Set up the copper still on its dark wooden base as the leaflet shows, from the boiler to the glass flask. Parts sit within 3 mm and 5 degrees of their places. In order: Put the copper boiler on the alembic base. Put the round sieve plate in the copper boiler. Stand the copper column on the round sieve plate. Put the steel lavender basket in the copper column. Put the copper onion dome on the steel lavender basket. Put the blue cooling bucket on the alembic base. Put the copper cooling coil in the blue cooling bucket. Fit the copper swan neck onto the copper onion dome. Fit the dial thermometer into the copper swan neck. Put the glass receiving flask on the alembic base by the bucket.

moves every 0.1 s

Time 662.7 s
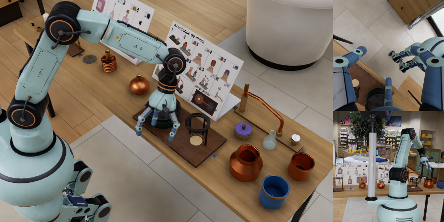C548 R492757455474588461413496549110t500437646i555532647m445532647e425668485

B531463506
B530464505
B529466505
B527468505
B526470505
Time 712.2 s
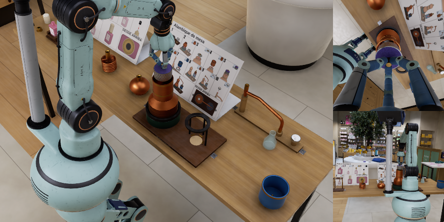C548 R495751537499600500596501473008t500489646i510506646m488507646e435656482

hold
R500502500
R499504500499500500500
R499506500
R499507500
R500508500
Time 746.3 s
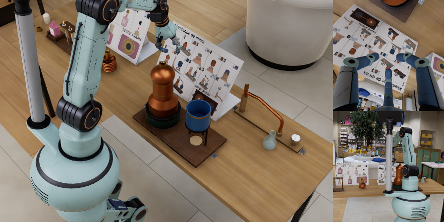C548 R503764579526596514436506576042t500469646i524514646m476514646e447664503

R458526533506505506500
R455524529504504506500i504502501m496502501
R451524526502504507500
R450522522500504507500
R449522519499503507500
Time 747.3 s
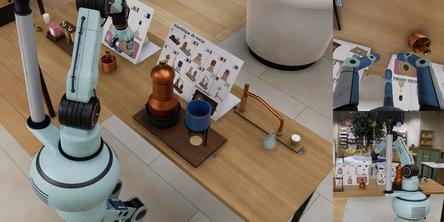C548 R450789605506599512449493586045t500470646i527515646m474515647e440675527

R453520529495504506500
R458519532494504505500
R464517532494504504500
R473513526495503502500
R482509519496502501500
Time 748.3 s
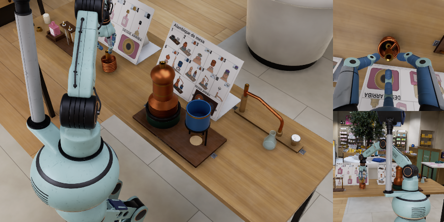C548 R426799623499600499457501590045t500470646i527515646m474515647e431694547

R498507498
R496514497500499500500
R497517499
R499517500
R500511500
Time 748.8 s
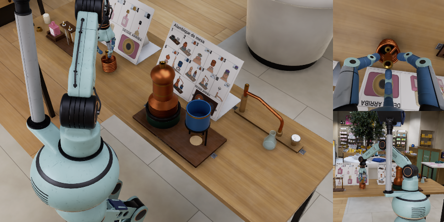C548 R425806622499600499456501590045t500470646i527515646m474515647e431697549

hold
hold
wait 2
Rt500511500i490494500m510494500
hold
Rt500511500i489494500m511494500
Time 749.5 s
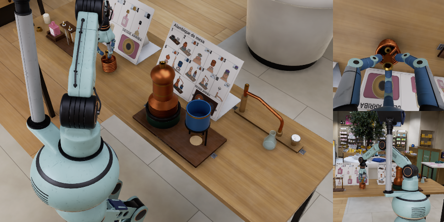C548 R425807622499600499456501590030t500478646i521512647m480511647e431697549

Rt500502499i496498498m504498498
Rt500507497i490495495m510494495
Rt500511494i486492492m515491491
R501496499500501500500t500509496i490494495m511493494
R503489496500503500500t500510496i489493494m512493493
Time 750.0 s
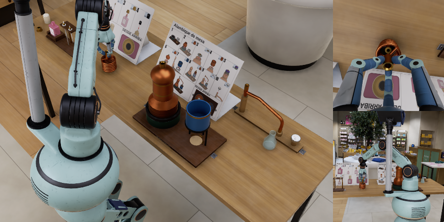C548 R425806622499600499457501590018t500482645i514508645m485508645e431697549

R507485491500509500500
R514484484500516500500t500511496i488493494m513492493
R520484477500523500500t500512494i486492492m515491491
R525483472500528500500t500514493i484491490m517490490
R526482470500530500500t500515492i483490489m518489489
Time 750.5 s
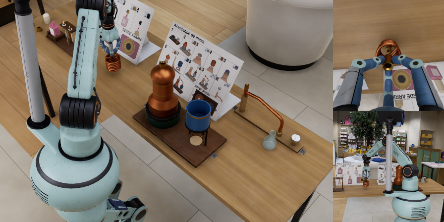C548 R433798613499600500489500599018t500483645i514508645m486509645e435686540

R527482469499530500500t500514493i483490490
R526482470499530500500
R527482470499530500500
R530482471499530499500
R534482472499530499500
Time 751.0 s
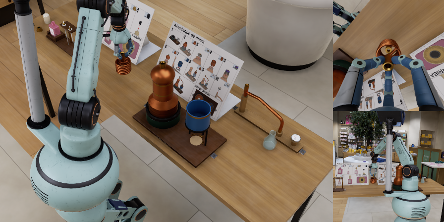C548 R447789597499600500540501592017t500483645i514508645m486508645e441674526

R538483474499530500500
R542484476499530500500
R546483477499530499500
R548483479500529499500
R550483479500530499500
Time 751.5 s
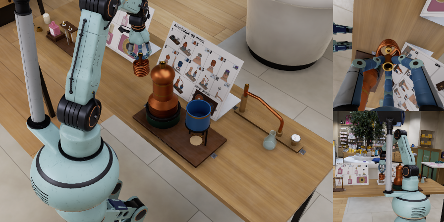C548 R469780584499600499583501555017t500483645i514508645m486508645e447669514

R550484479499530499500
R549484479499530499500
R550483479500530499500
R548483478500530499500
R545484477499530499500
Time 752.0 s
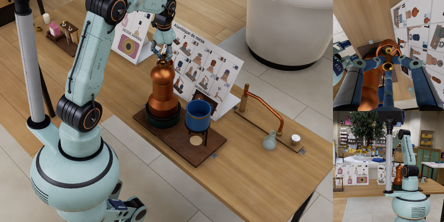C548 R497771572499600499600501501017t500483645i514508645m486508645e454668508

R540484475499530499500
R535483472500530499500
R528483468500530499500
R521483466500530499500
R517483464500530499500
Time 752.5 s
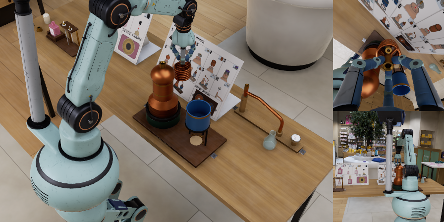C548 R517761555500600499581500441017t500483645i514508645m486508645e456666501

R514483463499529500500
R513483462499530500500
R513483463499530499500
R513483462499530499500
R512484462500530500500
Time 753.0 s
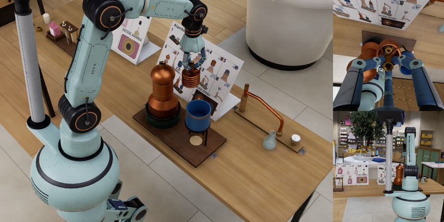C548 R524752534500600499536499407017t500483645i514508645m486508645e453662493

R511486462500530500500
R510489463499529500500
R508493463499530500500i484489490m517489490
R506498463499530499500
R503502464499529499500
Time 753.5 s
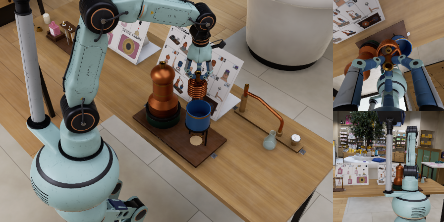C548 R529748514499600499479499402017t500483645i514508645m485508645e450660487

R501506466499527500500
R501508472500523500500
R500507479500517500500
R499503488499510499500
R500501495
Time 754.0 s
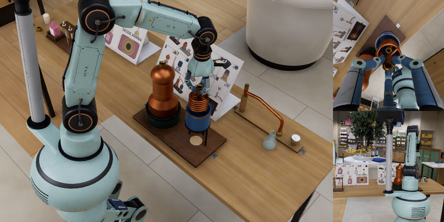C548 R530751500499600499446499416017t500483645i514508645m486508645e449659485

R500500499499501500500
hold
hold
Rt500515492
hold
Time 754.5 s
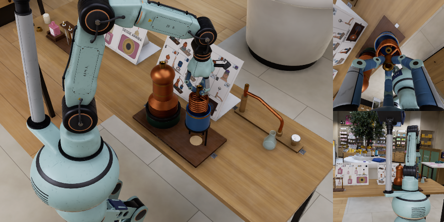C548 R530751500499600498444498417017t500483645i514508645m486508645e449659485

hold
R501500501501499500500
R501501501502499500500
R501501501502500501500
R501501502502500501500
R502503502502499500500
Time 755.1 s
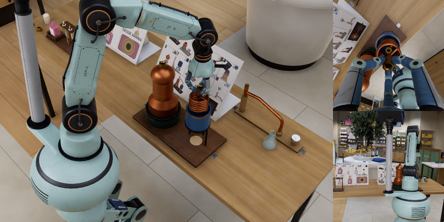C548 R530752501498600501444500417017t500483645i514508645m485508645e450660485

R501505501
R500507500
R500508500
R500508500
R500508500
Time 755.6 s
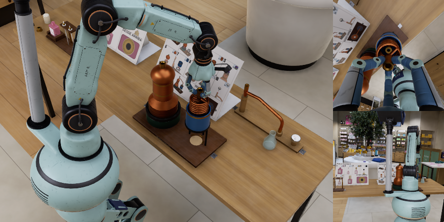C548 R530756501499600502445501416017t500483645i514508645m485508645e451660485

R500510500
R500512500
R500513500
R500514500
R500514500
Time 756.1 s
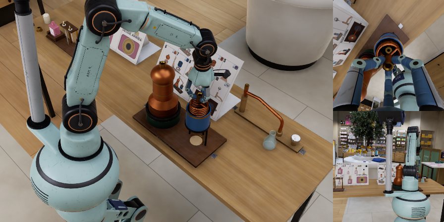C548 R530762501499600502445501416017t500483645i514508645m485508645e454661486

R500514500
R499514500
R500513501
R500511501
R500509500
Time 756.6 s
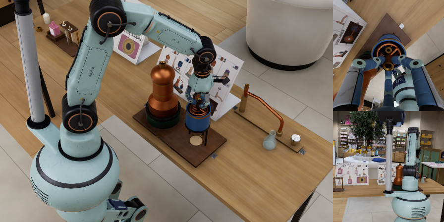C548 R530769501499600502445501416017t500483645i514508645m485508645e457662487

R500507499
R500505500
hold
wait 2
R500500500t500508497i492494496m509495496
Rt500499500i499500500m501500500
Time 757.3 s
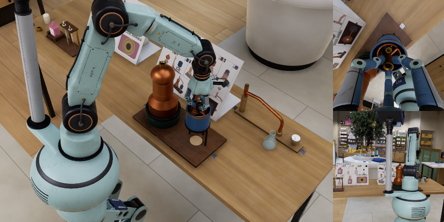C548 R530772501499600502445501416018t500482646i515508645m485509646e458663487

Rt500498500i502501500m498501500
Rt500496500i503502500m496502500
Rt500490500i509505500m490506500
Rt500485501i515508501m486508501
Ri512507501
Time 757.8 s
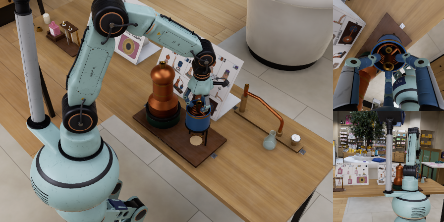C548 R530772501499600502445501416039t500471646i523513645m476514646e458663487

Ri507504501
Rm498501500
hold
R500496500
R500488499
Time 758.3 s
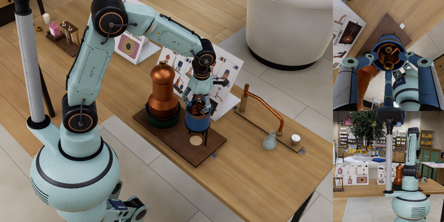C548 R530772501499600502445501416053t500465647i530517646m470517647e458663487

R500481500501500500500
R500478502
R502480511503500500500
R505486524508499500500
R507494537512499499500
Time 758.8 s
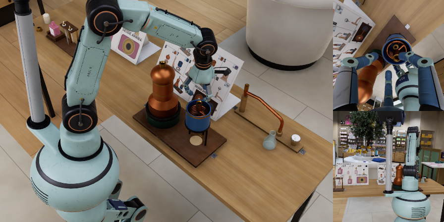C548 R531762506499600508445506416053t500465647i530517646m470517647e454661486

R508504545515499498500
R508509546515499498500
R508510545514500498500
R507508538512500498500
R505505528510500498500
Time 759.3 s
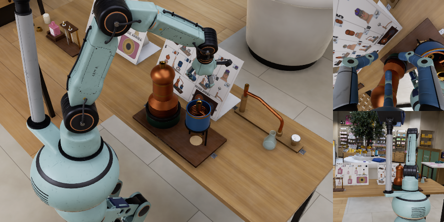C548 R536765532502594533447529420053t500465647i530517646m470517647e460664489

R503502517507501499500
hold
hold
hold
B500499500
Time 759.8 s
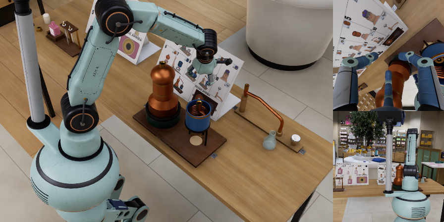C548 R536766535503593537446533422053t500465647i530517646m470517647e461665490

B500496500
R501500500 B500492500
B500488500
B500483500
B501479500
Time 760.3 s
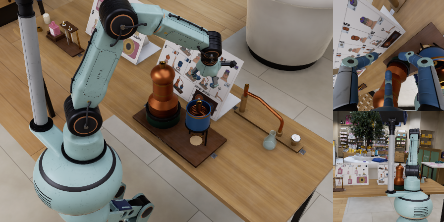C548 R540766531503593537446533422053t500465647i530517646m470517647e465665486

B501476499
B500473499
B500470500
B501467500
B501465500
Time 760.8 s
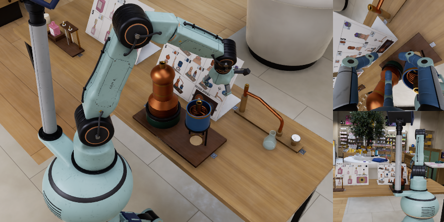C548 R553765519503593537446533422053t500465647i530517646m470517647e476665476

B500464499
B500463499
B501463500
B501463500
B501463499
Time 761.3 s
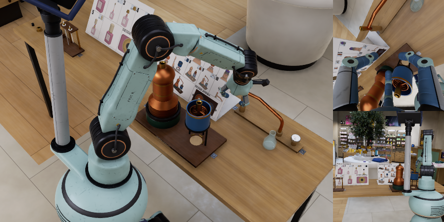C548 R567766505503593537446533422053t500465647i530517646m470517647e490665462

B500463499
B500465500
B501466500
B501469500
B500472499
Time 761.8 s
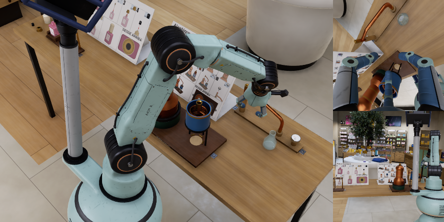C548 R580766493503593537446533423053t500465647i530517646m470517647e504665448

B500475499
B500478500
B501482500
B501486500
B500490500
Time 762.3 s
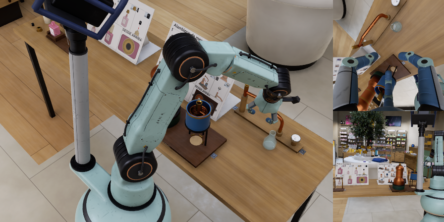C548 R588766484503593537446533423053t500465647i530517646m470517647e512665440

B500495500
hold
hold
hold
hold
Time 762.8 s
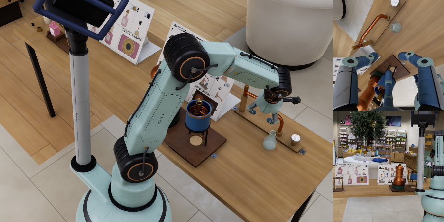C548 R588766484503593537446533423053t500465647i530517646m470517647e513665440

hold
R501498503500494497500
R502496507500487494500
R504497511500481491500
R505499513499476489500
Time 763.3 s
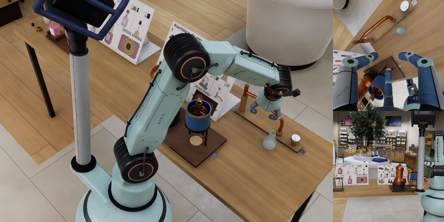C548 R590765487505592538468537413053t500465647i530517646m470517647e513665440

R505502514499474488500
R505505514499473488500
R505508514499473487500
R505510514499474487500
R505510514500474487500
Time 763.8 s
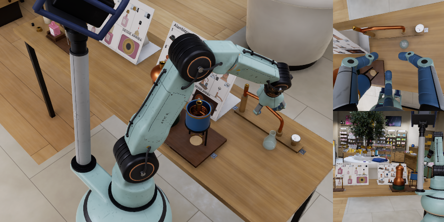C548 R592768494507592539517537409053t500465647i530517646m470517647e516667443

R505510514500473487500
R505510514499473487500
R504510514499474487500
R505511514499473487500
R505510514498473487500
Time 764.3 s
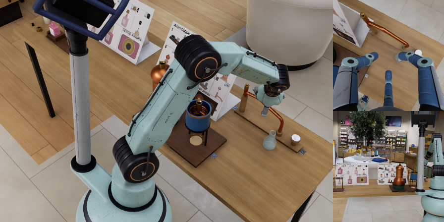C548 R595773502508591541567526431053t500465647i530517646m470517647e521671447

R505511515498474486500
R505510515499474486500
R505510514498474486500
R505510514498474486500
R505511514498474486500
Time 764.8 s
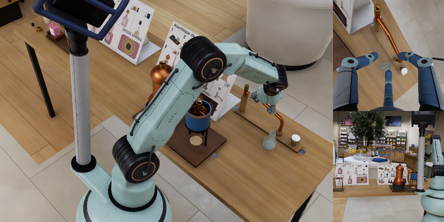C548 R598780511511590543597499478053t500465647i530517646m470517647e525675451

R506510514498474486500
R505510514497474487500
R504510515498474486500
R505512514498474486500
R505513513498475486500
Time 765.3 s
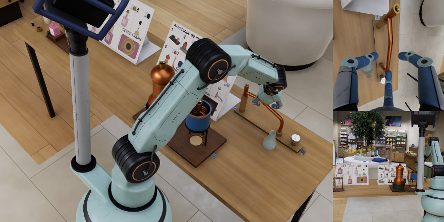C548 R601786518512589545593474527053t500465647i530517646m470517647e529680455

R505515514498476486500
R504515513498478487500
R503513510498482490500
R503509506498488493500
R501505503499494497500
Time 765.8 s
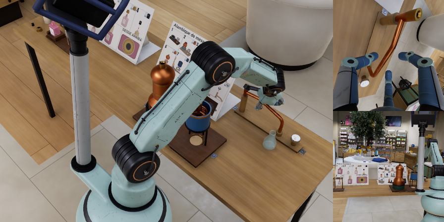C548 R603792524513588546574460555053t500465647i530517646m470517647e533685459

hold
hold
hold
hold
R500505503
R500510507500501499500
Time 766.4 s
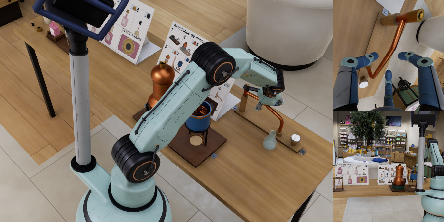C548 R603794525513588546573460556053t500465647i530517646m470517647e534686460

R501515509
R503517510
R503516509
R502513507
R501507504
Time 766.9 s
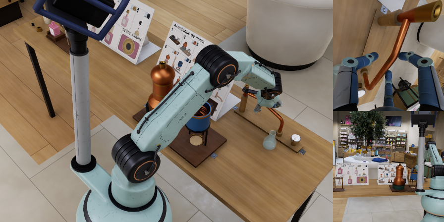C548 R604801529514588546573460555053t500465647i530517646m470517647e537692464

hold
R500500500
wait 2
Rt500505500i496498500m505497500
hold
Rt500505500i496498500
Rt500505500i496498500m505497500
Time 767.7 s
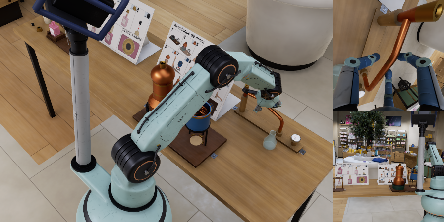C548 R604802529514588546573459555044t500470647i526515646m474515647e537692464

Rt500505500i496498500m505497500
Rt500505500i496498500m505497500
Rt500505500i496498500m505497500
Rt500505500i496498500m505497500
Rt500505500i496498500m505497500
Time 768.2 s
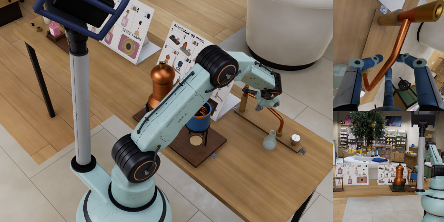C548 R604802529514588546573459555029t500478647i521512646m482511647e537692464

Rt500505500i496498500m505497500
Rt500505500i496498500m505497500
Rt500505500i496497500m505497500
Rt500505500i496497500m505497500
Rt500505500i496497500m505497500
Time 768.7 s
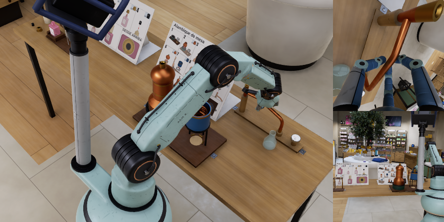C548 R604802529514588546573459555014t500486647i515509647m489507647e537692464

Rt500505500i496498500m505497499
Rt500505500i496498500m505497499
Rt500505500i496498500m505497500
Rt500505500i495497500
R500498500t500505500i495497500
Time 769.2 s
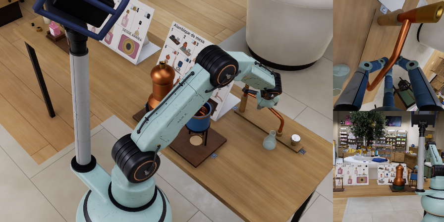C548 R604802529514588546573459555001t500492648i510505647m494504648e537692464

R500493500t500504499i495497500
R500489500t500504498i498499499m504497498
R500488500t500511494i490494493m513492492
R500487499t500518489i481489486m522487484
R500487499t500522486i476486481m526484478
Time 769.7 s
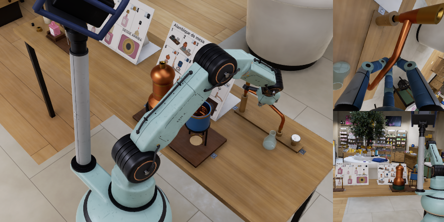C548 R604797529514588546573459555000t500494647i507504646m495504648e535690463

R500480500i477487482
R500469500m525484479
R493460499
R481454498
R466456497500499501500
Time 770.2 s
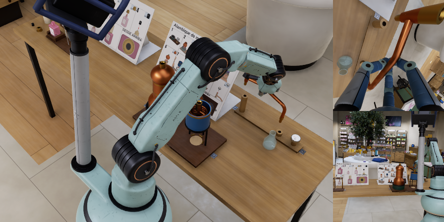C548 R600779529514588546573459555000t500494647i506503646m496504647e528680458

R454465496
R448471495500499500500
R446473495
R445472495500499501500
R445472495
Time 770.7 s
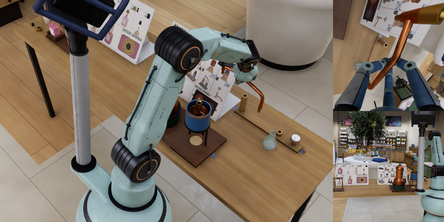C548 R573762527514587547572459556000t500494647i506503646m496504647e506664448

R446473496500499501500
R446473496
R445473495
R446473495
R446473496
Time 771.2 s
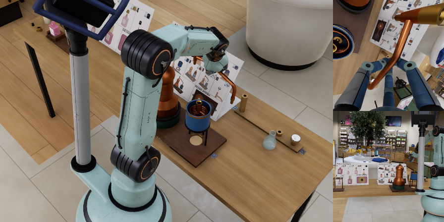C548 R543747524514587547572459556000t500494647i506503646m496504647e486656432

R446472496500501501500
R447474496
R448476495
R460488497
R477506499
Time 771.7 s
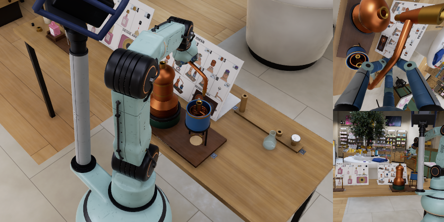C548 R517735522514587547572458555000t500494647i506503646m496504647e479655414

R490513501
R497508501500500501500
hold
hold
hold
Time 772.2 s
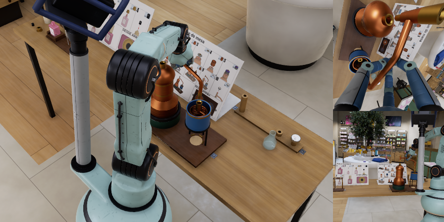C548 R514739522514587547573459555000t500494647i506503646m496504647e480655414

hold
hold
hold
R499502499499501499500
R498505498498502497500
R497506497498502496500
